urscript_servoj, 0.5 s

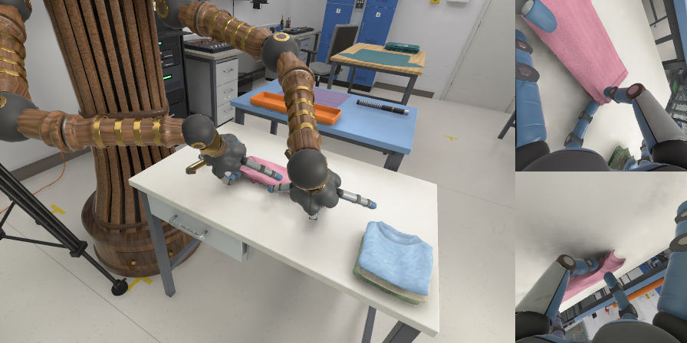R joints -2 63 -82 76 97 -66 -66, 500 355 734, -42 52 -74, -54 51 67, 21, tips 0 -20 178, 146 0 157, 0 21 179, -146 0 157. L joints 38 82 -108 58 72 -107 -17, 718 530 735, -42 52 -74, -62 43 65, 22, tips 0 21 179, 144 0 159, 0 -21 179, -146 0 157. Torso joints 185. Base. Camera 1195 116 1231, -75 33 -57, 36 93 6
servoj([-0.0343, 1.0993, -1.4349, 1.3303, 1.6967, -1.1587, -1.1516]) # right
rq_move(227) # right
set_thumb([0.000, -0.020, 0.178]) # right
set_index([0.146, 0.000, 0.157]) # right
set_middle([0.000, 0.021, 0.179]) # right
set_ring([-0.146, 0.000, 0.157]) # right
servoj([0.6624, 1.4302, -1.8852, 1.0132, 1.2496, -1.8671, -0.3041]) # left
rq_move(226) # left
set_thumb([0.000, 0.021, 0.179]) # left
set_index([0.144, 0.000, 0.159]) # left
set_middle([0.000, -0.021, 0.179]) # left
set_ring([-0.146, 0.000, 0.157]) # left
set_torso([0.185])
set_base([0.000, 0.000, 0.0000])

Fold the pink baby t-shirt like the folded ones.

servoj([0.0017, 1.1230, -1.4417, 1.3471, 1.7256, -1.1755, -1.1626]) # right
set_index([0.146, 0.000, 0.158]) # right
set_middle([0.000, 0.020, 0.179]) # right
set_ring([-0.147, 0.000, 0.157]) # right
servoj([0.6170, 1.4484, -1.8883, 0.9790, 1.2798, -1.8765, -0.3051]) # left
set_index([0.146, 0.000, 0.158]) # left
set_middle([0.000, -0.022, 0.179]) # left
set_torso([0.183])
set_base([0.000, 0.000, -0.0006])
